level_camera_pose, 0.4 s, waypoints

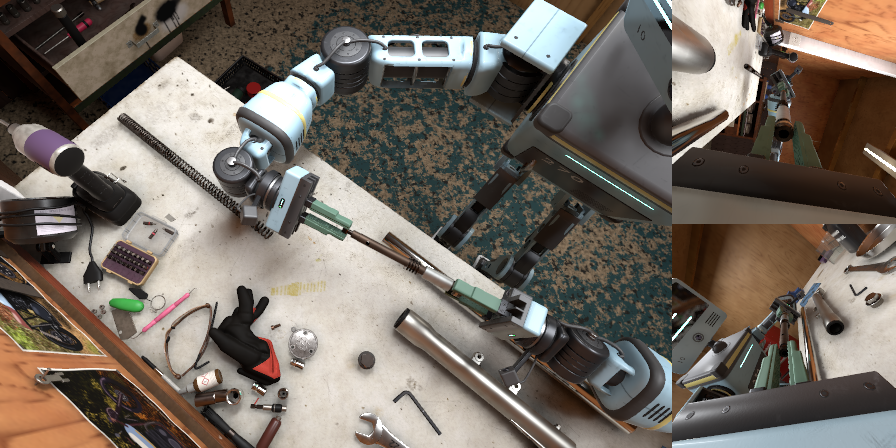R 40 619 225, 88 3 -47, -36 68 -64, 13. L 230 627 124, -88 -5 47, 4 -100 -2, 25. Camera 779, 5 94 35, 100 -5 0
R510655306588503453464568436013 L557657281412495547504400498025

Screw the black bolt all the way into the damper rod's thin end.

R510655306588502453501600508000 L557657281412494547505400497000
